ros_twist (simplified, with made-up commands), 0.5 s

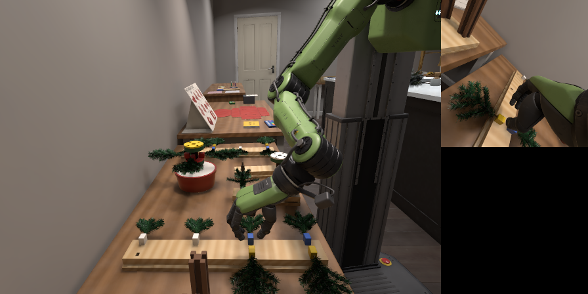R 306 -551 816, -19 -5 -98, -17 -98 8, 26, tips 15 26 124, 24 67 125, 7 67 125, -10 40 66. Base. Camera 741 -652 1170, -94 9 -32, 12 99 -5

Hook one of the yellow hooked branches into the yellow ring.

twist: {linear: {x: -0.020, y: 0.006, z: -0.026}, angular: {x: 0.01, y: 0.00, z: 0.02}}
gripper: {position: 0.027}
thumb: {thumb_x: 0.000, thumb_y: 0.000, thumb_z: 0.000}
index: {index_x: 0.000, index_y: 0.000, index_z: 0.000}
middle: {middle_x: 0.000, middle_y: 0.000, middle_z: 0.000}
ring: {ring_x: 0.000, ring_y: 0.000, ring_z: 0.000}
cmd_vel: {linear: {x: 0.000, y: 0.000}, angular: {z: 0.000}}
